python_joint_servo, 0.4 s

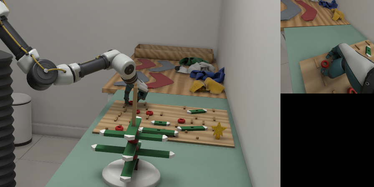R joints 25 32 80 47 -65 5, 568 -392 27, 4 34 -94, 99 -10 0, 23, tips 15 21 125, 15 74 126, 6 44 75, -10 41 66, -21 39 60. Torso joints 304. Base. Camera -516 -1598 513, 66 70 -27, 74 -67 5
arm.servo_j([0.437, 0.558, 1.403, 0.825, -1.130, 0.095])
arm.gripper.move(0.023)
arm.move_thumb(0.015, 0.021, 0.125)
arm.move_index(0.015, 0.074, 0.126)
arm.move_middle(0.006, 0.044, 0.075)
arm.move_ring(-0.010, 0.041, 0.066)
arm.move_little(-0.021, 0.039, 0.060)
torso.move(0.304)
base.move(0.000, 0.000, 0.000)

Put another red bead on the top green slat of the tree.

arm.servo_j([0.432, 0.557, 1.401, 0.825, -1.125, 0.092])
arm.gripper.move(0.018)
arm.move_thumb(0.015, 0.027, 0.124)
arm.move_index(0.014, 0.068, 0.126)
arm.move_ring(-0.010, 0.040, 0.065)
arm.move_little(-0.022, 0.040, 0.059)
